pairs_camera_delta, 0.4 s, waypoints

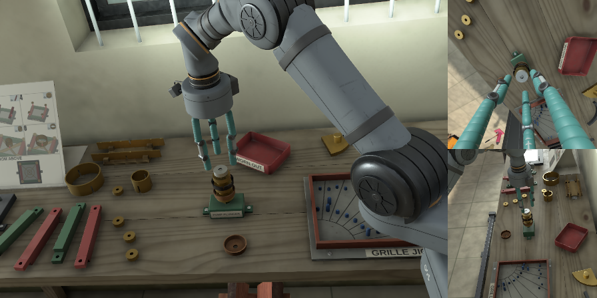R -11 19 1025, 14 78 61, -14 -59 79, 51. Camera 1626, -13 -79 -60

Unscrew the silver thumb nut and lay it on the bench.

position x=+2 y=+10 z=+8 rotation rx=+2.7 ry=+15.7 rz=+12.1
